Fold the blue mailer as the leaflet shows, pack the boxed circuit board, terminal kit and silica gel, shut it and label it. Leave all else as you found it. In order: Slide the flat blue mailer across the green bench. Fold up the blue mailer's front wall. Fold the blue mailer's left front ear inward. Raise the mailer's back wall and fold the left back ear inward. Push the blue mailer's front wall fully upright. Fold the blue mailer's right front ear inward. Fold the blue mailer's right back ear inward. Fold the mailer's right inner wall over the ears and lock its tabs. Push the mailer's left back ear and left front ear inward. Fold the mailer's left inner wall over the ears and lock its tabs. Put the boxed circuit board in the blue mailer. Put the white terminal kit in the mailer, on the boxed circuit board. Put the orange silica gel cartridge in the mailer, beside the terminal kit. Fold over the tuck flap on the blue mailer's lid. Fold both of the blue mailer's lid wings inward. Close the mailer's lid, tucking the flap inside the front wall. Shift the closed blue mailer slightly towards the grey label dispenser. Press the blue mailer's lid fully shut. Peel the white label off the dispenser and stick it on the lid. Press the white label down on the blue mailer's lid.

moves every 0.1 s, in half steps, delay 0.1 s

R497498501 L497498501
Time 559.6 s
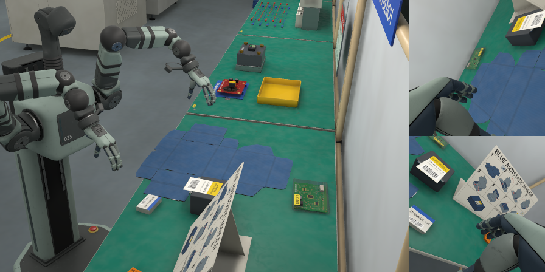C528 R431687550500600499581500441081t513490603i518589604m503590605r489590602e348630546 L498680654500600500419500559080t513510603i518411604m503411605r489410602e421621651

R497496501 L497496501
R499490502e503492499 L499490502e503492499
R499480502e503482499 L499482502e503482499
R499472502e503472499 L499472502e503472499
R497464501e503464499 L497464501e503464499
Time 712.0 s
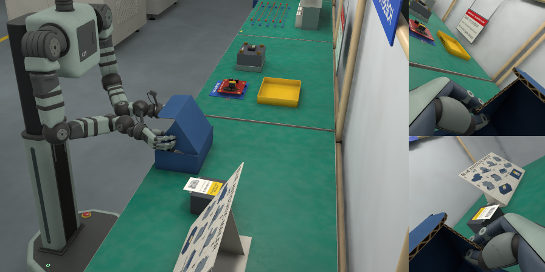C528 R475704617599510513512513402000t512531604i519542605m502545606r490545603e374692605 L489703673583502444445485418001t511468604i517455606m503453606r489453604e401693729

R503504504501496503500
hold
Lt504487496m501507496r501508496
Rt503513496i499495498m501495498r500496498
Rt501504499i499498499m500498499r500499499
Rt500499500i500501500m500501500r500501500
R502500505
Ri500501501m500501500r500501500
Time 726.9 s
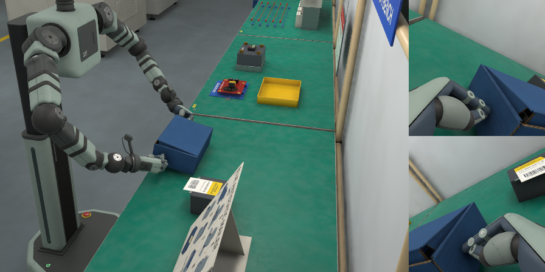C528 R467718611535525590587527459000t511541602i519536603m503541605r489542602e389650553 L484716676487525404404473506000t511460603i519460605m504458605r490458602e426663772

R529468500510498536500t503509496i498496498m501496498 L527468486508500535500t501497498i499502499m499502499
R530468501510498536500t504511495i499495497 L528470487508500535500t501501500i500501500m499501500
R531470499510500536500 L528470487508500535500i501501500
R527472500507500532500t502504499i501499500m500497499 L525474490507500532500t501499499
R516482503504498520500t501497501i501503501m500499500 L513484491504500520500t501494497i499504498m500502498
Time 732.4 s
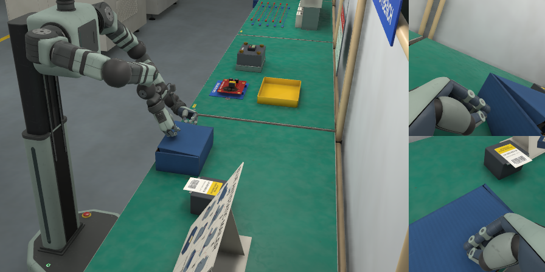C528 R477707642542572555525549416000t510537602i519540605m503543606r489542602e435629586 L488721686492521402400500508000t511462601i520459605m503458606r490458602e423668769

hold
Rm500499499
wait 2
R499500497
R499504497
R496508498t499500500
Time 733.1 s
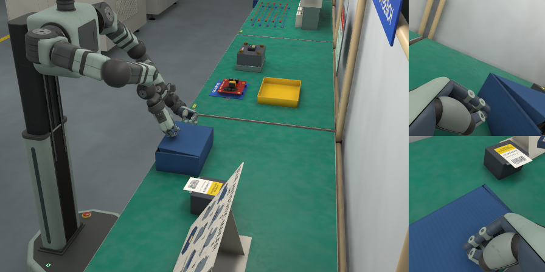C528 R478707642542572555525549417000t509537602i519540605m503543606r489542602e435629586 L488721686492521403400500508000t511462601i520459605m503458605r490458602e423668769

R496510498
R496512498
R498512499
R498512499
R498510499
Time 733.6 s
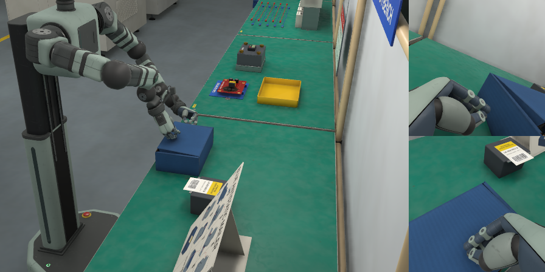C528 R478710642542572555525549416000t509537602i519540605m503543606r490540602e435631586 L488721686492521403400500508000t511462601i520459605m503458605r490458602e423668769

R498512499
R498512499
R498510499
R498510499 Li499502499
R498512499
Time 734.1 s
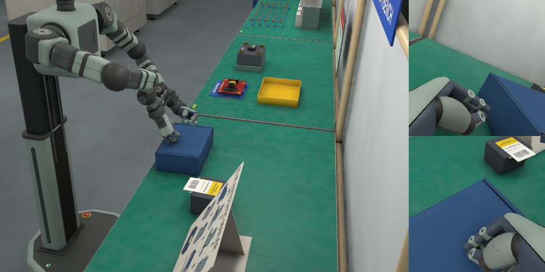C528 R477713642542572555525549416000t509537602i519540605m503543606r490540601e434632586 L488721686492521403400500508000t511462601i520459605m503458605r490458602e423668769

R498512499
R498500499m500499500
R497498501
Li500501500
Lt499501500m499500500
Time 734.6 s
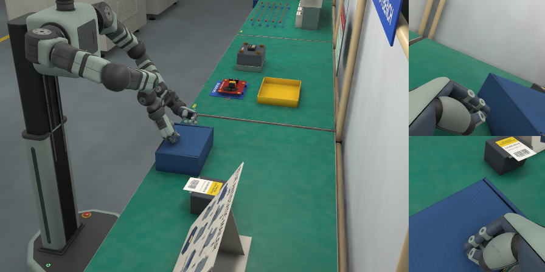C528 R478713642542572555525549416000t509537602i519540605m503542606r490539601e434632586 L488721686492521403400500508000t510462601i519459605m503458605r490458602e423668769

hold
hold
R497498501i500498499 Lm501500500
R497482501t499498500i500501500m500502500r499505502
R496460498t499489501i500509502m499509501r499509501 L497494505504502497500
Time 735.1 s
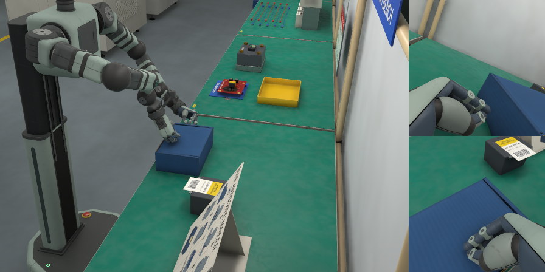C528 R477712642542572555525549416000t509536602i519540605m502543606r490541602e435631586 L488721686492521403400500508000t510462601i519460605m503458606r490458602e423668769

R494430484t499481501i501517502m499516500r500515501 L494466535525508485500
R490416469503504499500t500481501i500516501m500515500r500517500e490438469 L490438568545512475500i499502499
R493450437518526504500t501488500i499514499m501512499e469452443 L482424589547500476500
R497498410533548509500t502495500i499508499m501506499r500507499e447496417 L478422593538484481500m500501500
R499524391541562511500t502499501 L477422591528466489500
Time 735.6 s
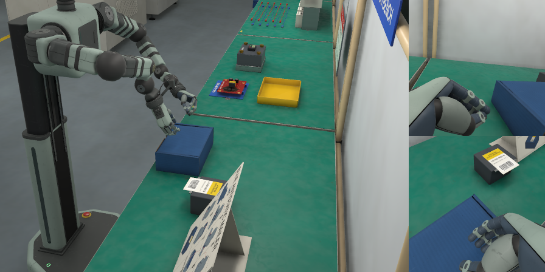C528 R477700630550567555508559420032t509516603i518560605m502562606r489560602e429622574 L485708704499551414401513509000t510462601i519460605m503458606r490458602e420645786

R501532387545566508500t502500501 L479422590519454493500
R502534390546564502500r500501500 L477426591507442499500
R502532393541564497500 L479432585500440500500
R500532394537562496500 L485458555499460502500
R502532394535560492500t501501500i499500500 L495486520500484500500
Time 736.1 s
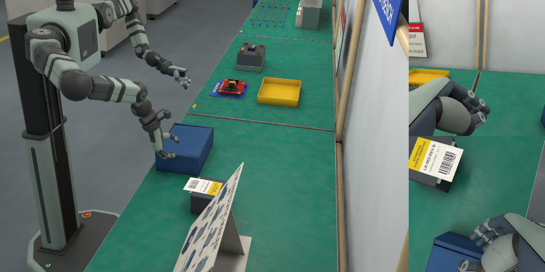C528 R478708600578549539468585457033t511516604i518561605m503562605r489562602e407629555 L482691726536558427407514466000t510463601i519460605m503458606r490458602e413622793

R502532394532558489500m501499500
R502532394528556487500
R502532394525552485500e450528485
R503530402520546485500 Lm500501499
R501518438511528490500 L496498500
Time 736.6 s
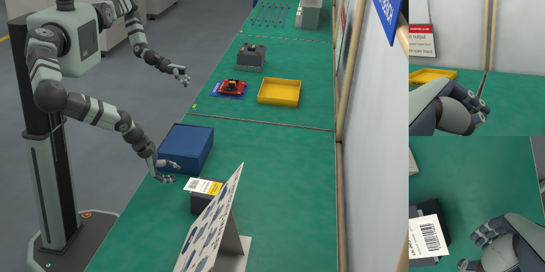C528 R479717571594533505467594497032t512517604i517562605m504561605r489562602e392635550 L482691727537558427408514464000t510463601i519460605m503458606r490458602e413623793

R499504479
hold
hold
hold
hold
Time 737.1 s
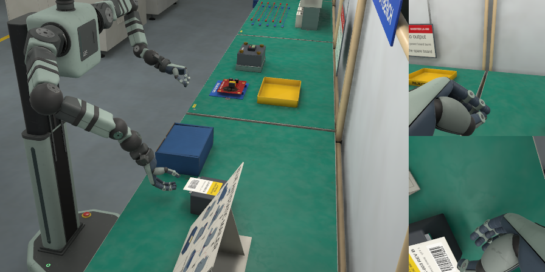C528 R479717568595531501469595499032t512517604i517562605m504561605r489562602e391636549 L482691727537558427408514464000t510463601i519460605m503458605r490458602e413623793

hold
L496498498
hold
hold
hold
R519502493t501503500i500496500m500497500r500497500
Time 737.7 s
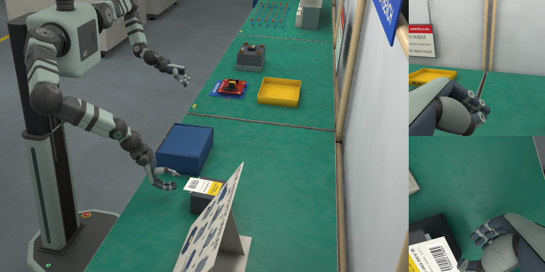C528 R479717568595531501469595499032t512517604i517562605m504561605r489562602e391636549 L482691726537558427408514464000t510463601i519460605m503458605r490458602e413623793

R536506486t501504500i500495500m500495500r500495500
R538506489i500495500m500495500 L500500500i500501500
R529504496t500503500r500497500
R524500500500502500500t500499500i500499500m499500500
R520498501t500505499i500496499m500498499
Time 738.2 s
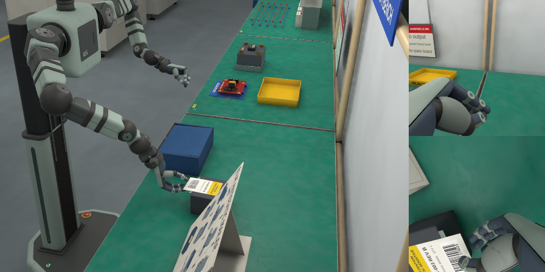C528 R488719566595531501469595499023t513521604i517556605m503556605r489557602e398637553 L482691726537558427408514464000t510463601i519460605m503458605r490458602e413623793

R513498502t500500501i500499500m500499500
Rt500499500m501500500
Rt501507499i500497499m500498500
Rt500502500i500501500m500501500
Rt500500501i500499500m500499500r500499500
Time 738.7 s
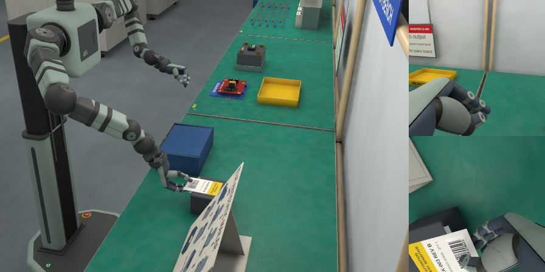C528 R490719567595531501469595500016t513525604i517553605m504555605r489557602e400638553 L482691726537558427408514464000t510463601i519460605m503458605r490458602e413623793

Rt499501501i500497501m500496501r500496500 Li499502499
Rt500504500m500496500r500496500
Rt500506500i500495500m500495500r500496500
Rt500505500i500494500m500494500r500496500
Rt500505500i500494500r500496500
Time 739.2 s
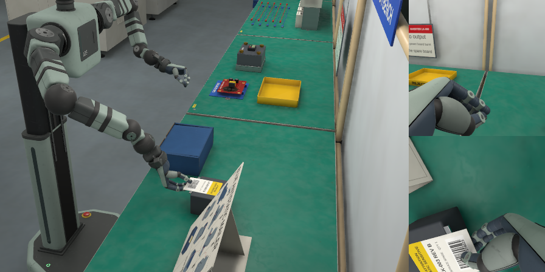C528 R490719567595531501469595500007t513529605i517548606m504549606r489551602e400638553 L482691726537558427408514464000t510463601i519460605m503458605r490458602e413623793

Rt500505500i500494500m500494500r500495500
Rt500505500m500494500r500495500
Rt500505500r500495500 L499500493496500503500
R493496501t500505498i500496498m500499499r500494500 L512504461476498517500
R486492502t501511495i500493497m500498497r500493500 L526510426455498534500
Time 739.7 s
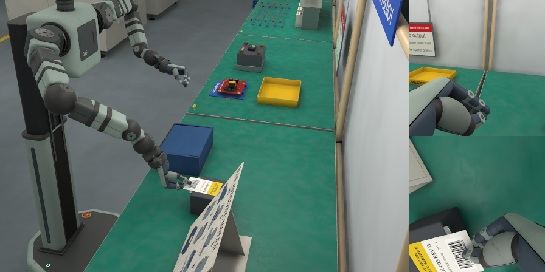C528 R490718567595531500469595500000t513533605i518543606m503543606r489544602e400637553 L483692723534554423407507463000t510463601i519460605m503458605r490458602e413624793

R477486507t501515493i499491496m500497497 L535514404449496547500t499500500
R468478507t501513494 L534514396453496553500
R463462507t501513495 L533512394465498554500i500501500e547570467
R460452505 L536514393480498555500e561576451
R455438501i500491497 L536514393497498554500
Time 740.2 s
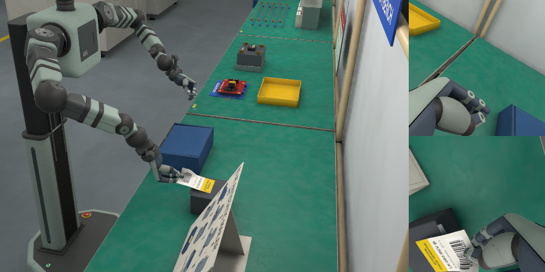C528 R482711568595531500469595499000t513534604i517543605m503543605r489539602e392633549 L492695695514535407418452469000t510463601i519460605m503458605r490458602e424642785

R449432505502502501500 L535510390513496548500
R441446532502514505500 L533508389530494539500
R432468563502524510500 L531506388543490530500
R427488589498530508500 L530506386549482514500
R425500602495528502500e563522521 L527504393549478499500
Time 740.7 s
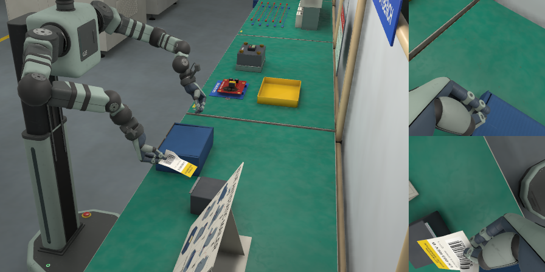C528 R466699579593535487465594504000t513534604i518542605m503543605r489539602e388627547 L501698665508561422439441447000t510463601i519460605m503458605r490458602e455650749

R440494607494510488500 L514500434534484494500e552474368
R464484607493490477500 L500498478e519482447
R494468610486476469500 Le504494491
R520458607481470466500
R525470574484478479500e541530531
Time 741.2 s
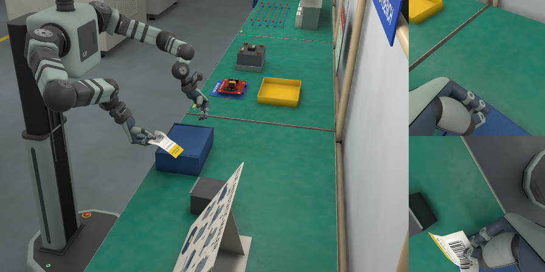C528 R461693607599513494486599493000t513534604i518542605m503543605r489539602e403635554 L503698657515572432442451435000t510463601i519460605m503458605r490458602e461646732

R514486536493490492500e518536522
R506492520499496497500e505552522
R504490529499496497500e493586532
R503490526e474614545
R503494517e456618550 L498500504
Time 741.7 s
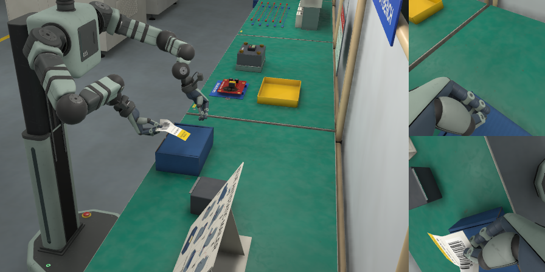C528 R464690615600509500491599489000t513534604i518542605m503543605r489539602e403654562 L503698656515572432442451435000t510463601i519460605m503458605r490458602e461646732

R505492518501500498500e448606553
R504492515e444594557
R500492509499502497500e450572554
R500494509e469548543
R502492514e484530532
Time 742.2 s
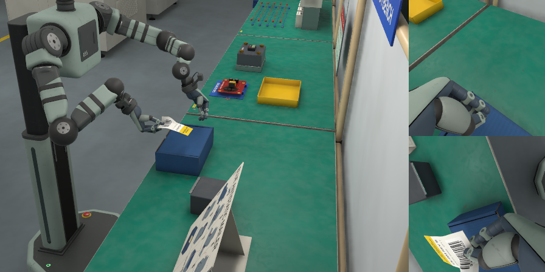C528 R465689618600508499492599488000t513534604i518542605m503543605r489539602e390676576 L503699657515572432442451435000t510463601i519460605m503458605r490458602e461646732

R505492518499500497500e492520525
R505492518e499514521
R506492520498498499500e500514522
R515508547503498508500e493532556
R530526581508496520500e495546595
